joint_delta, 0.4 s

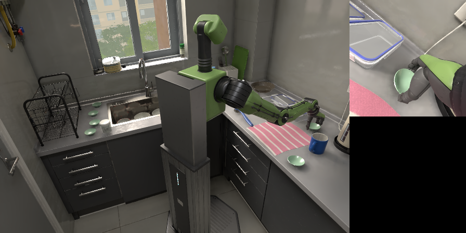R joints 48 11 41 -54 12, 722 -294 845, 0 0 -100, 95 -31 0, 71, tips 15 4 125, 24 91 125, 6 90 125, -10 40 60. Torso joints 728. Base. Camera -681 -703 1710, 52 69 -51, 76 -64 -8

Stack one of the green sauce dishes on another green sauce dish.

R497502536468500485t501522499i499487500m500489499r500501497 B500500500
